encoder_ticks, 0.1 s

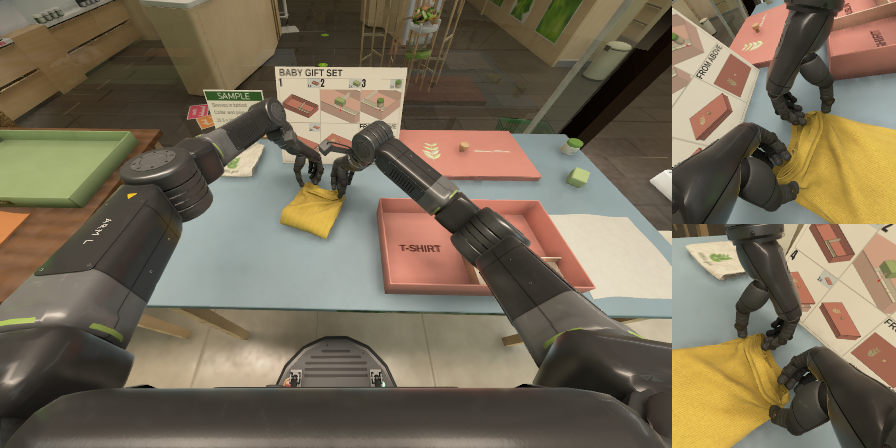R joints 61 13 -55 74 49 -75 35, 572 -7 56, -25 16 -95, 94 27 -20, 29, tips 15 24 125, 21 69 125, 4 69 125, -12 69 122, -27 71 109. L joints 83 10 -87 32 110 -70 -41, 612 86 54, -29 7 -95, -47 86 21, 30, tips 15 -24 125, 21 -69 125, 4 -69 125, -13 -69 122, -27 -71 109. Torso joints 280. Base. Head 0 52. Camera 92 0 562, 57 0 -82, 0 -100 0
2746,2201,1426,2885,2602,1189,2446,29,15,24,125,21,69,125,4,69,125,-12,69,122,-27,71,109,2990,2165,1053,2410,3300,1249,1583,30,15,-24,125,21,-69,125,4,-69,125,-13,-69,122,-27,-71,109,280,0,0,2048,2047,2640

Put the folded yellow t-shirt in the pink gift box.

2749,2213,1420,2933,2574,1180,2472,29,15,24,124,21,69,125,4,69,125,-13,68,122,-27,72,109,3009,2228,1018,2527,3326,1302,1620,30,15,-24,125,21,-69,125,4,-69,125,-13,-69,121,-28,-71,110,281,0,0,2048,2047,2640
